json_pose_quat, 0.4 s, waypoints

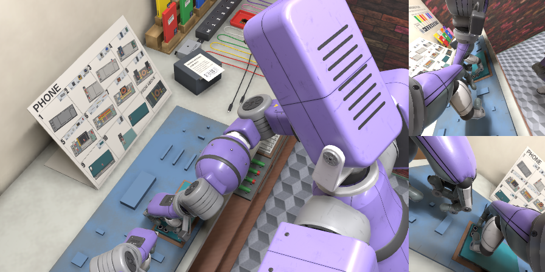R 427 59 32, 0 0 -100, 100 0 0, 7, tips 18 31 106, 18 63 108, 6 44 74, -10 40 66. L 402 165 67, 0 0 -100, -26 96 0, 13, tips 18 -27 106, 18 -67 108, 7 -43 74, -10 -40 66. Base. Camera 86 478 1057, 30 -55 -78, -88 -47 0
{"right": {"position": [0.427, 0.059, 0.032], "rotation": [0.001, -0.706, -0.708, 0.000], "gripper": 0.007, "thumb": [0.018, 0.031, 0.106], "index": [0.018, 0.063, 0.108], "middle": [0.006, 0.044, 0.074], "ring": [-0.010, 0.040, 0.066]}, "left": {"position": [0.402, 0.165, 0.067], "rotation": [0.001, -0.133, 0.991, -0.002], "gripper": 0.013, "thumb": [0.018, -0.027, 0.106], "index": [0.018, -0.067, 0.108], "middle": [0.007, -0.043, 0.074], "ring": [-0.010, -0.040, 0.066]}, "base": [0.000, 0.000, 0.000]}

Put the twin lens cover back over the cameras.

{"right": {"position": [0.427, 0.061, 0.023], "rotation": [0.002, -0.706, -0.708, -0.001], "middle": [0.006, 0.044, 0.073]}, "left": {"position": [0.402, 0.167, 0.067], "rotation": [0.000, -0.131, 0.991, -0.001], "gripper": 0.014, "thumb": [0.017, -0.027, 0.107], "index": [0.018, -0.067, 0.107], "middle": [0.007, -0.043, 0.075]}}
